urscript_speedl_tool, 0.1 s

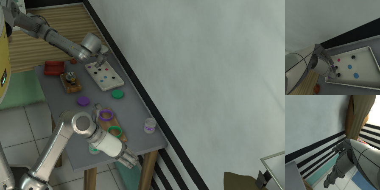R 59 1147 941, 30 87 40, 80 0 -60, 104, tips 9 -10 133, 25 112 135, 7 113 135, -11 113 131. L -63 1296 1620, -11 99 7, -50 0 -87, 1, tips 18 -38 122, 19 -64 124, 7 -47 73, -11 -45 65. Camera 2162, 8 67 74, 99 -12 0

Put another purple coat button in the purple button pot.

speedl(in_tool([0.000, 0.000, 0.000, 0.00, 0.00, 0.00]), a=5) # right
rq_move(0) # right
set_thumb([0.000, 0.000, 0.000]) # right
set_index([0.000, 0.000, 0.000]) # right
set_middle([0.000, 0.000, 0.000]) # right
set_ring([0.000, 0.000, 0.000]) # right
speedl(in_tool([0.216, 0.090, -0.029, -0.01, 0.42, 0.04]), a=5) # left
rq_move(255) # left
set_thumb([0.000, 0.000, 0.000]) # left
set_index([0.000, 0.000, 0.000]) # left
set_middle([0.000, 0.000, 0.000]) # left
set_ring([0.000, 0.000, 0.000]) # left
